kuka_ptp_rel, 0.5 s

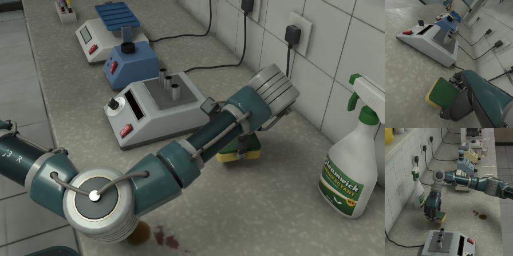R joints 71 51 -52 71 104 -90 -62, 589 -269 61, 1 -1 -100, 17 99 0, 57, tips 16 10 124, 21 81 125, 4 83 125, -13 79 122, -27 79 109. Torso joints 641. Camera 250 -807 605, 31 71 -63, 92 -40 1

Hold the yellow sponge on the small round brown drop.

PTP_REL {A1 -7.16, A2 18.85, A3 3.46, A4 20.82, A5 9.72, A6 2.95, A7 3.41}
GRIP(41.0)
SET_thumb({thumb_x -0.7, thumb_y 1.0, thumb_z 0.1})
SET_torso({t1 -0.9})
